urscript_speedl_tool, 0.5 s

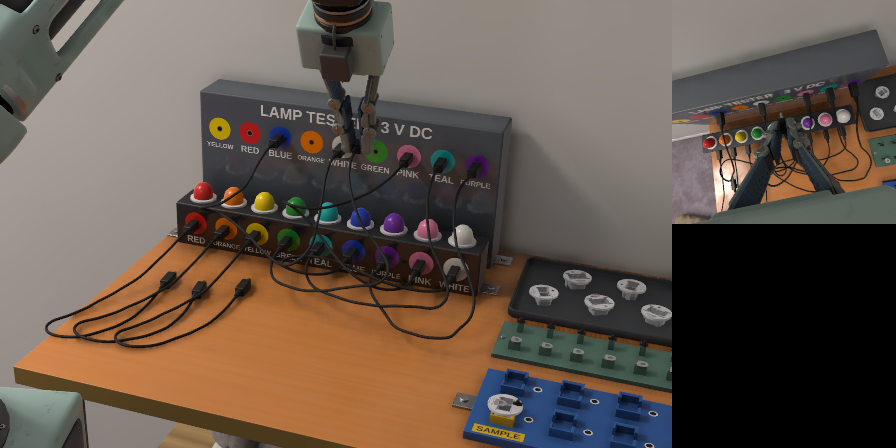R 37 428 1177, 12 91 39, 96 0 -29, 11. Camera 610, 1 42 91, 100 -2 0

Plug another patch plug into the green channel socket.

speedl(in_tool([0.020, 0.004, 0.062, -0.01, 0.00, 0.05]), a=5)
rq_move(255)
